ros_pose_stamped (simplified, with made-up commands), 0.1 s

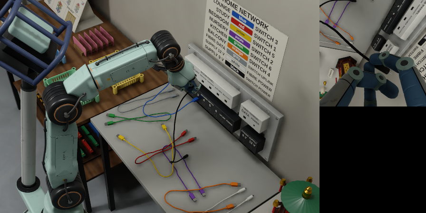R 449 -57 456, 43 -1 -90, 90 -1 43, 14, tips 0 29 102, 9 -2 142, -6 -3 139. Base. Camera -269 -919 1465, 40 59 -70, 83 -56 1
pose: {position: {x: 0.4493, y: -0.0567, z: 0.4563}, orientation: {x: 0.695, y: 0.685, z: 0.156, w: 0.157}}
gripper: {position: 0.0137}
thumb: {thumb_x: 0.0000, thumb_y: 0.0285, thumb_z: 0.1020}
index: {index_x: 0.0085, index_y: -0.0020, index_z: 0.1420}
middle: {middle_x: -0.0063, middle_y: -0.0034, middle_z: 0.1393}
base: {forward: 0.0000, left: 0.0000, turn_left: 0.000}

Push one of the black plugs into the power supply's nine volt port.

pose: {position: {x: 0.4269, y: -0.0645, z: 0.4126}, orientation: {x: 0.705, y: 0.688, z: 0.119, w: 0.122}}
gripper: {position: 0.0161}
thumb: {thumb_x: 0.0000, thumb_y: 0.0285, thumb_z: 0.1022}
index: {index_x: -0.0068, index_y: -0.0025, index_z: 0.1338}
middle: {middle_x: 0.0119, middle_y: -0.0049, middle_z: 0.1262}
base: {forward: 0.0002, left: 0.0000, turn_left: 0.000}
